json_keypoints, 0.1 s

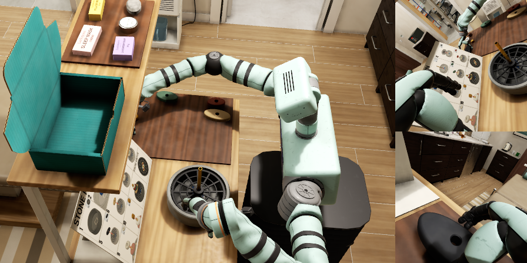R 695 -137 24, -11 40 -91, 96 27 0, 72, tips 13 -3 104, 20 81 105, 5 82 105. L 380 351 312, 0 0 -100, -65 76 0, 81, tips 13 10 103, 18 -89 104, 3 -90 105. Base. Camera 389 893 1345, 1 -63 -78, -100 -7 4
{"right": {"points": [708.6, -184.7, 133.2, 651.3, -149.6, 23.7, 739.5, -124.9, 23.8], "thumb": [12.9, -2.6, 104.3], "index": [19.8, 81.4, 105.2], "middle": [5.0, 81.7, 105.3]}, "left": {"points": [379.5, 351.5, 431.6, 347.5, 389.8, 311.4, 412.5, 313.1, 311.7], "thumb": [12.7, 10.3, 103.3], "index": [17.8, -89.0, 104.3], "middle": [3.4, -89.5, 105.2]}, "base": [0.0, 0.0, 0.000]}

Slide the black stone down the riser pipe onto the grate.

{"right": {"points": [708.7, -184.6, 133.1, 656.5, -148.2, 23.7, 734.4, -126.3, 23.7], "thumb": [12.8, 2.5, 104.2], "index": [19.8, 75.4, 105.1], "middle": [4.9, 77.2, 105.3]}, "left": {"points": [379.8, 351.5, 431.5, 347.8, 389.8, 311.4, 412.8, 313.1, 311.6]}, "base": [0.0, 0.1, 0.000]}
